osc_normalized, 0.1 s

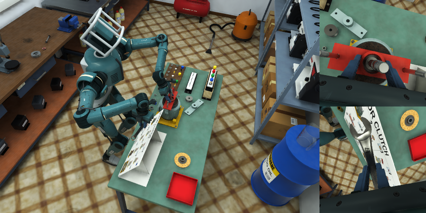R 430 -346 1101, 0 0 -100, 98 -20 0, 17. L 502 44 954, 49 0 -87, -2 -100 -1, 56. Base. Camera 699 -1061 2150, -16 63 -76, 96 29 4

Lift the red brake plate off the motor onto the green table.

[0.000, 0.000, 0.000, 0.000, 0.000, 0.000, 1.00, 0.000, 0.000, 0.036, 0.000, 0.000, 0.000, 0.17, 0.000, 0.000, 0.000]
